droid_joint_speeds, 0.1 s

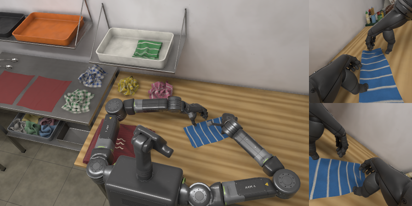R joints 127 73 -108 124 65 -59 58, 521 -278 83, 11 9 -99, 99 4 12, 55, tips 15 12 124, 21 82 126, 4 82 125, -13 82 122, -27 84 110. L joints 106 11 -86 90 73 -55 51, 532 -152 83, -11 -25 -96, -79 61 -7, 55, tips 15 -12 124, 21 -82 125, 4 -82 125, -13 -82 122, -28 -84 109. Torso joints 137. Base. Camera -301 -256 1293, 58 25 -78, 27 -96 -10

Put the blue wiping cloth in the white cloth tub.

[-0.10, -0.23, 0.06, 0.27, -0.42, -0.53, 1.20, 0.40, 0.000, 0.000, 0.000, 0.000, 0.000, 0.000, 0.000, 0.012, 0.000, 0.000, 0.000, 0.000, 0.000, 0.013, 0.000, -0.16, -0.22, 0.19, -0.72, 0.76, 0.03, -1.41, 0.40, 0.000, 0.000, 0.000, 0.000, 0.000, 0.000, 0.000, -0.014, -0.003, 0.000, 0.000, 0.000, 0.000, -0.013, 0.000, 0.000, 0.000, 0.000, 0.00]
